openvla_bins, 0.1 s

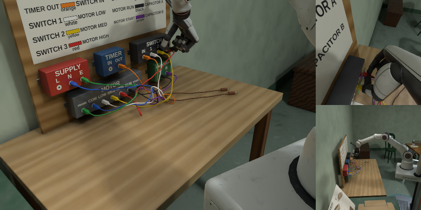R 43 -225 1124, -47 71 53, 70 -7 71, 0, tips 24 52 154, 26 79 156, 10 63 89, -14 60 80, -31 59 73. Base. Camera 497, -4 -88 -48

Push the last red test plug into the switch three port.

127 128 128 128 128 128 1 128 128 128 128 128 128 128 128 128 128 128 128 128 128 128 128 128 128
